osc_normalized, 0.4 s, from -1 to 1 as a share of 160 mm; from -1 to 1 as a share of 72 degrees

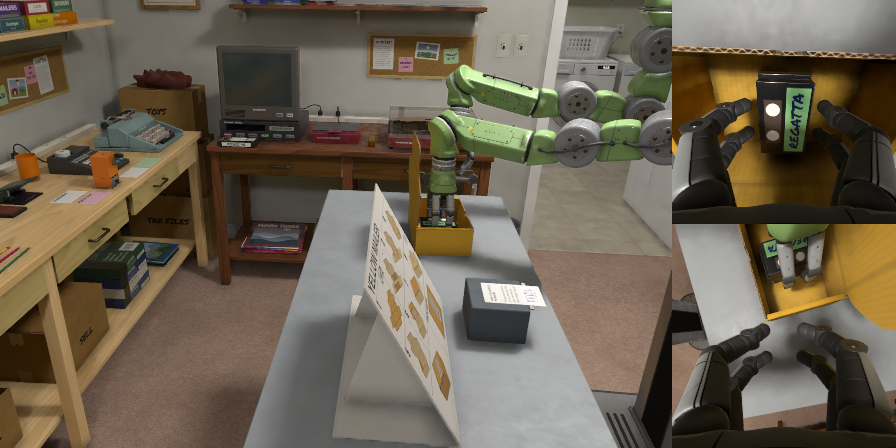R 576 -156 1020, 5 34 -94, 99 -16 0, 29, tips 18 -23 147, 18 23 146, -18 23 146, -18 -23 146. L 612 -5 927, 0 0 -100, -10 99 0, 72, tips 19 45 146, 18 -44 146, -18 -44 146, -18 44 147. Base. Camera 710 1405 1522, 12 -91 -40, -99 -13 1

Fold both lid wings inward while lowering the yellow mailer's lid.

[0.202, -0.005, 0.252, 0.005, -0.034, 0.075, 0.53, 0.000, 0.000, 0.000, 0.000, 0.000, 0.000, 0.000, 0.000, 0.000, 0.000, 0.000, 0.000, -0.001, 0.003, 0.155, 0.000, 0.000, 0.000, -0.17, 0.000, 0.000, 0.000, 0.000, 0.000, 0.000, 0.000, 0.000, 0.000, 0.000, 0.000, 0.000, 0.000, 0.000, 0.000]
